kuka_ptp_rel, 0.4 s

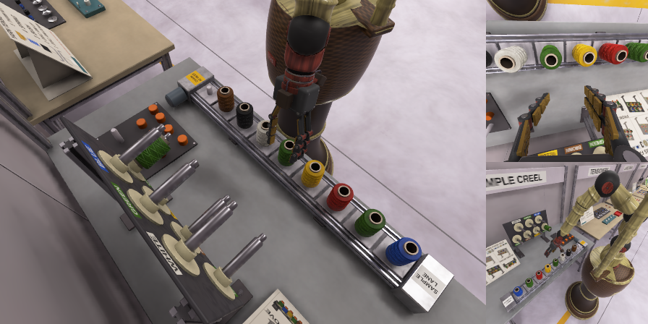R joints -49 8 43 108 2 0 29, 369 392 212, 23 26 -94, -33 93 18, 77. Torso joints 441. Base. Camera 617 723 820, -19 -47 -86, -91 41 -2

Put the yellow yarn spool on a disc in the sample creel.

PTP_REL {A1 -7.15, A2 9.32, A3 -5.08, A4 -8.09, A5 3.77, A6 18.56, A7 3.78}
